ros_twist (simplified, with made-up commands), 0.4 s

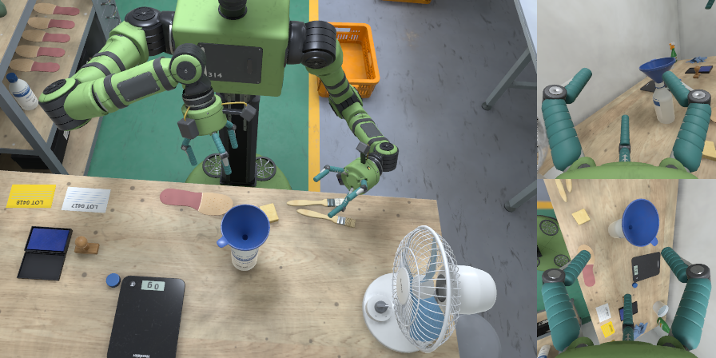R 410 0 359, 42 27 -87, 75 43 50, 102. L 436 264 265, 69 -70 21, -73 -67 16, 102. Camera 891 82 1202, -47 3 -88, -5 100 6

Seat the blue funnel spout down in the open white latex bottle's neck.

finished: true
